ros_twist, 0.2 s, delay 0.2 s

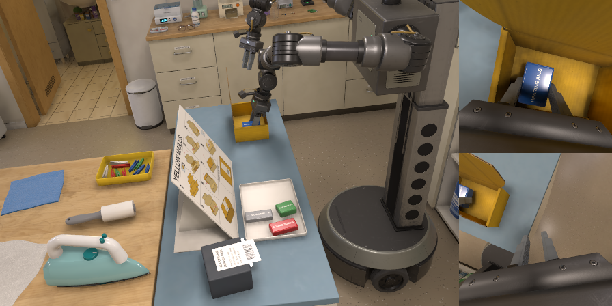R 569 -288 163, 29 20 -94, 59 -81 1, 25. L 573 26 36, 34 1 -94, 4 -100 0, 51. Base. Camera 600 1461 882, 5 -83 -56, -99 2 -11

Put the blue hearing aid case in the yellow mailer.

right_twist: {linear: {x: 0.000, y: 0.000, z: 0.000}, angular: {x: 0.00, y: 0.00, z: 0.00}}
right_gripper: {position: 0.025}
left_twist: {linear: {x: -0.004, y: -0.002, z: -0.004}, angular: {x: 0.00, y: 0.00, z: 0.00}}
left_gripper: {position: 0.041}
cmd_vel: {linear: {x: 0.000, y: 0.000}, angular: {z: 0.00}}
